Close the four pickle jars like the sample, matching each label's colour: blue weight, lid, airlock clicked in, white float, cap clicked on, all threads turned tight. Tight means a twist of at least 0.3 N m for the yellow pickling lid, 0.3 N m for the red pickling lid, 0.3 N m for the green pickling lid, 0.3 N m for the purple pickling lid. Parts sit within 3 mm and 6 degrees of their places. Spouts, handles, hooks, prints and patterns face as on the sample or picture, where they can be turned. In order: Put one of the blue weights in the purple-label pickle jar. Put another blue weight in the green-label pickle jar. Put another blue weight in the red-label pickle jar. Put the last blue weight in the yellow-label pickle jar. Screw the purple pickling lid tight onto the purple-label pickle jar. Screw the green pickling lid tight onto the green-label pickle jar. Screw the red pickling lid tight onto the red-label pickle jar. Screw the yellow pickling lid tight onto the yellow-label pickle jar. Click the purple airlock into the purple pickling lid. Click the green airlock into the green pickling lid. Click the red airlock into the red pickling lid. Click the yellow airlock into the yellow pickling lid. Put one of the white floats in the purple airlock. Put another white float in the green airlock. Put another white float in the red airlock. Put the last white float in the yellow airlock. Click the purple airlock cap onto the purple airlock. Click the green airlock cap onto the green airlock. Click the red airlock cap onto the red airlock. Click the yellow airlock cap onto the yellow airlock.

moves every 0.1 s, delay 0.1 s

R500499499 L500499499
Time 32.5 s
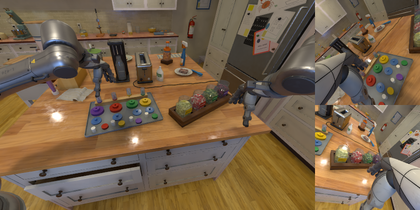C540 R575578335500600500517500599104t509490633i525612635m507613635r489613631e644555272 L443571366500600500483500401104t509510633i525388635m507387635r489387631e364553301 E510539

R500497499 L500497499
R500492499e500493501 L500491499e501493502
R500484498e500486501 L500484498e501486502
R500476498e499480501 L500476498e502481502
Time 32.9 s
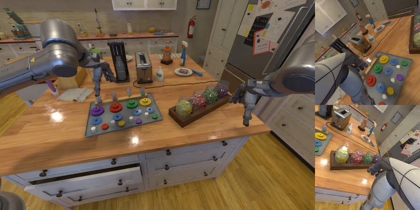C540 R575578335500600500517500599104t509490633i525612635m507613635r489613631e644556272 L443570366500600500483500401104t509510633i525388635m507387635r489387631e364553300 E510539

R500473498e499477502 L500473498e502478503
R500474499e499477501 L500473499e502477503
R500475499e499477501 L500475499e502478502
R500477499e500479501 L500477499e501480502
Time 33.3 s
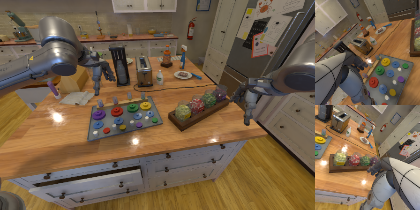C540 R575577335500600500517500599104t509490633i525612635m507613635r489613631e644556272 L443569366500600500483500401104t509510633i525388635m507387635r489387631e365553301 E510539

R500478499e500480501 L500478498e501480502
R500478498e500479501 L500477498e501479502
R500479498e500480500 L500478498e501480502
R500478498e500479500 L500478499e501480502
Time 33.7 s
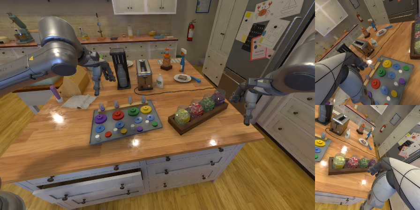C540 R575576334500600500517500599104t509490633i525612635m507613635r489613631e644555272 L443569366500600500483500401104t509510633i525388635m507387635r489387631e365553301 E510539

R500479499e500480500 L501480499e501480502
R500484499e500483500 L501484499e500482501
R500492499 L500492498e500493501
Le501501502
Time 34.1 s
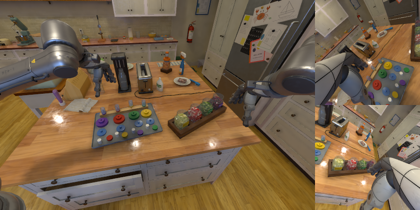C540 R575579334500600500517500599104t509490633i525612635m507613635r489613631e644556272 L443572366500600500483500401104t509510633i525388635m507387635r489387631e364553301 E510539

hold
hold
hold
R506512492500508500500t500501500i500499500m500499500r500499500
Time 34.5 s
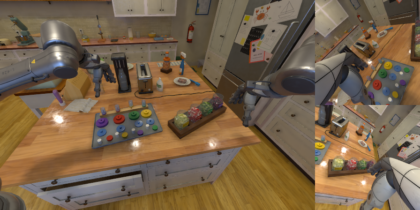C540 R575578334500600500517500599104t509490633i525612635m507613635r489613631e644555272 L443571366500600500483500401104t509510633i525388635m507387635r489387631e364553300 E510539

R511527486501517500500t501504501i500495501m500495500r500495500
R516542481501525500500t501508501i500492501m500492500r500492500e505503489
R520549478500529500500t502510500i500491500m500490500r500490500e504495489
R522554476500532500500t502511500i500490500m500489500r500490500e503493492
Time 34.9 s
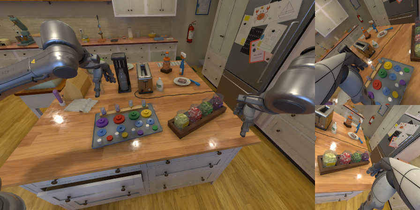C540 R579591329500600501541500591093t510496634i525605636m507606635r489607631e646557269 L443571366500600500483500401104t509510633i525388635m507387635r489387631e364553301 E510539

R522556475500534500500t502509500i500491500m500489500r500489500e500494499 L500500499
R522556476500535500500t501509500i500490500m500489500r500489500e498494506
R522556476499535500500t502510500i500490500m500489500r500489500e495498510 L500501499
R522556476499534499500t502510500i500490500m500489500r500489500e493505513
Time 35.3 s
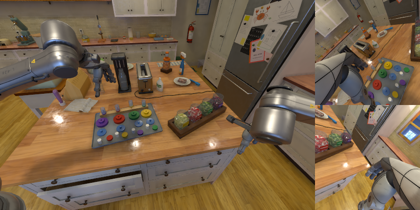C540 R589614320499600501579500562068t512508634i525593636m506593635r489593631e647553267 L443571366500600500483500401104t509510633i525388635m507387635r489387631e364553301 E510539

R522557475500534499500t502510500i500490500m500489500r500489500e495513511
R522557475500534500500t502510500i500490500m500489500r500489500e495519508 L500501498
R522556474500535500500t502509500i500490499m500493500r500493500e496525504 L500501498
R520557473499535500500t501508500m500495500r500495500e494526505
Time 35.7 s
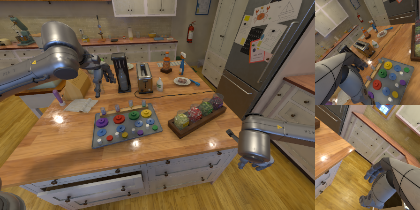C540 R598638310499600501598500518042t514521634i525580636m506579635r489579631e645558270 L443572366500600500483500401104t509510633i525388635m507387635r489387631e364553300 E510539

R517556472500534500500t500502500i500495500m500496500r500496500e496529500 L500500499
R512556469500531500500t500503500 L500501499
R507555466500527500500t500503500i500498500 L500501498
R501554463500520500500t501515497i499492498m500496499 L500501498
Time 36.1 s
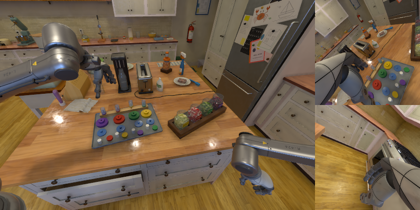C540 R604661298500600500596500472032t515526634i525574636m506574635r489574631e644571269 L443573366500600500483500401104t509510633i525388635m507387635r489387631e364554300 E510539

R497552461500515500500t500501500i500500499m501500500 L500501498
R492550459500512500500i500502500m500501500 L500501498
R489549458500512500500 L500502499
R487548457500512500500 L500502499
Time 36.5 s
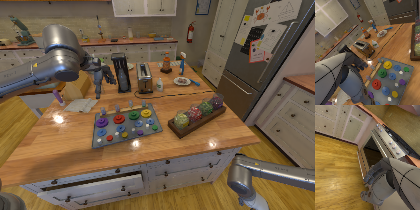C540 R602683283500600500588500452028t515529634i525573635m507574635r489574631e642586264 L443574366500600500483500401104t509510633i525388635m507387635r489387631e364554300 E510539

R486548457500512500500 L500502499
R486548456500512500500 L500502498
R486548457500512500500 L500502498
R487547457500511500500 L500502499
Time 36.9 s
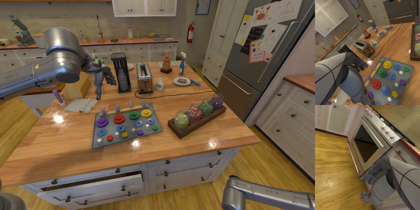C540 R597703265500600500578500437030t515528634i525574635m506574635r489574631e638602257 L443575366500600500483500401104t509510633i525388635m507387635r489387631e364555300 E510539

R487548457500511501500 L500502499
R487548457501512501500 L500503499
R486548457501512500500 L500503498
R486547457500512500500 L500503498
